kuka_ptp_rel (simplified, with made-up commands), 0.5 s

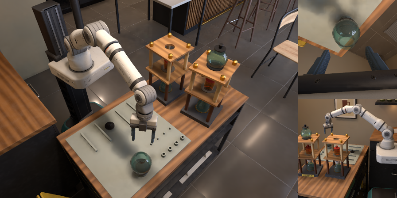R joints 15 50 62 -15 57 -128, 760 -230 244, 14 -26 -96, 87 50 0, 74. Torso joints 545. Camera 1094 -644 1082, -40 55 -73, 79 61 2

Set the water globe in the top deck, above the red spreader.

PTP_REL {A1 1.13, A2 2.07, A3 -2.76, A4 0.68, A5 0.42, A6 -1.55}
